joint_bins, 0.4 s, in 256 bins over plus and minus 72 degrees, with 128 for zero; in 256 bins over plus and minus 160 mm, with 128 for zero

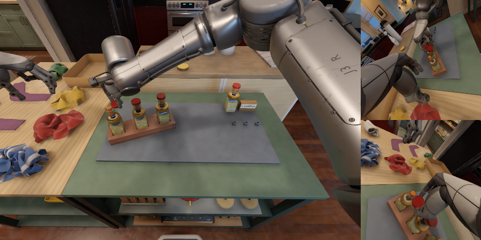R joints 114 17 -101 95 73 -39 70, 587 255 232, -1 1 -100, 68 73 0, 21, tips 14 25 134, 16 76 135, 7 48 69, -11 46 62. L joints 38 96 -21 102 123 -73 -38, 545 481 305, 0 0 -100, -54 84 0, 67, tips 12 -9 134, 25 -93 136, 7 -93 135, -11 -43 71. Torso joints 680. Base. Head 0 46. Camera 136 4 600, 69 0 -72, 0 -100 0

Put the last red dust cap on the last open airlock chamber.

128 119 131 114 135 126 122 14 128 128 128 128 128 128 128 128 128 128 128 128 128 128 128 128 128 128 128 167 128 128 128 128 128 128 128 128 128 128 128 128 128 128 128 128 128 128
